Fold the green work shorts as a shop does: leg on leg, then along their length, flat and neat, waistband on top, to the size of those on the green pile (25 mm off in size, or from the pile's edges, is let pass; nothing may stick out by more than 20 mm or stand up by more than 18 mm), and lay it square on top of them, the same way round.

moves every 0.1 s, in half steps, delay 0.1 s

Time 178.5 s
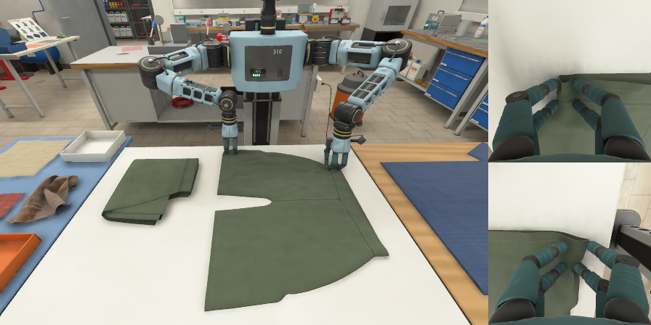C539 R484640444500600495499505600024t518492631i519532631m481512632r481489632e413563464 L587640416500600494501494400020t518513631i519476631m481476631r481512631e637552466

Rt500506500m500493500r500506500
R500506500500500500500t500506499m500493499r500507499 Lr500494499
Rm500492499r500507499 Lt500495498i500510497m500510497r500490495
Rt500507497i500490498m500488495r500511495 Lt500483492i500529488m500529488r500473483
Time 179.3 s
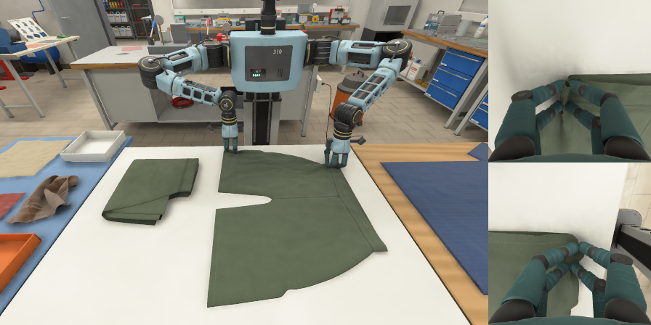C539 R485640444501600495499506600000t518506627i519518629m481508632r481493632e413563464 L587640416500600495501495400001t518505627i519488628m481484629r481500627e637552466

Rm500454458
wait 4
Rt500522482i500463476
hold
hold
R500502502 L502500502
R500498502 L502496502
R500492502 L500492502
R498484502 L500486502
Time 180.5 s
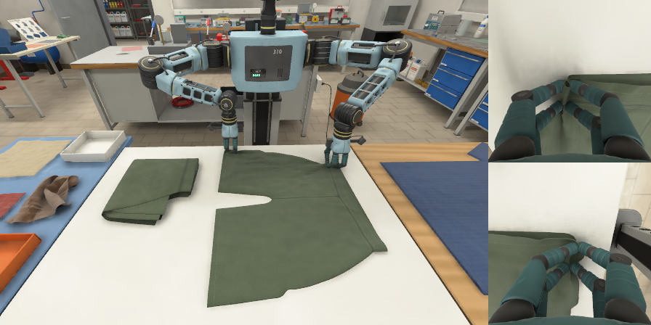C539 R485640444501600495499505600000t518506627i519518629m481508632r481493632e413563464 L587640416500600495501495400001t518505627i519488628m481484629r481500627e637552466

R497474504 L500480502
R499470504 L500478502
R499468504 L500476502
R500470502 L500478502
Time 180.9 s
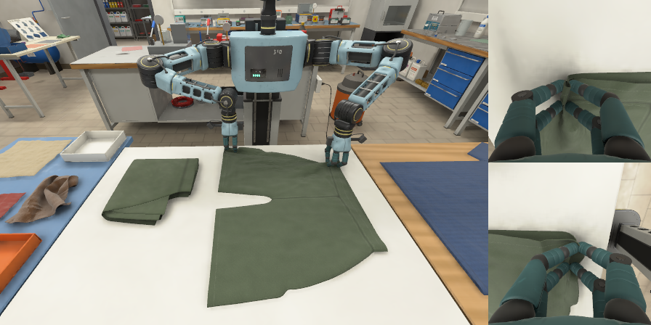C539 R484636444500600495499505600000t518506627i519518629m481508632r481493632e412561465 L587637416500600495501495400001t518505627i519488628m481484629r481500627e638551467

R500476500 L502482502
R500484502 L500488502
R500490502 L500492502
L500496502
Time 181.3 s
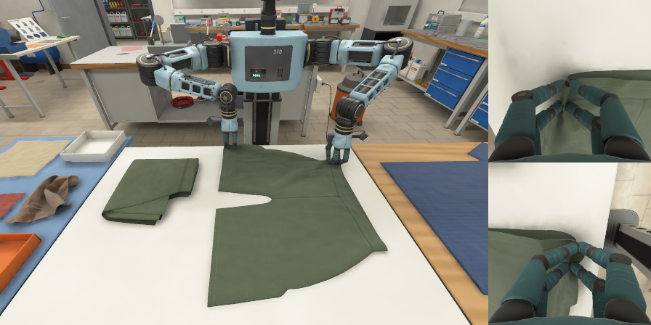C539 R484632444500600495499505600000t518506627i519518629m481508632r481493632e412560465 L587635416500600495501495400001t518505627i519488628m481484629r481500627e638551468

hold
hold
hold
R499492504 L501496506
R499486506 L500492510
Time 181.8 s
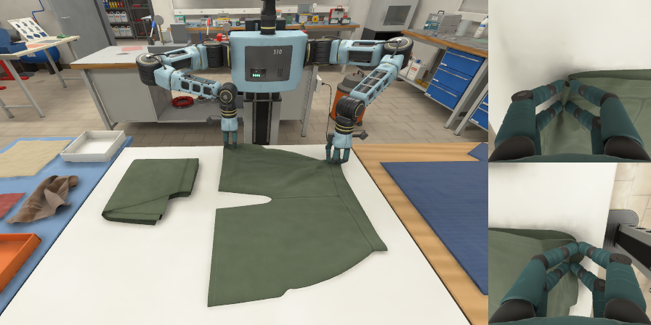C539 R484632444500600495499505600000t518506627i519518629m481508632r481493632e412560465 L587634416500600495501495400001t518505627i519488628m481484629r481500627e638550468

R501478508 L500488514
R500474510 L499486518
R500470512 L499484520
R498468512 L499484520
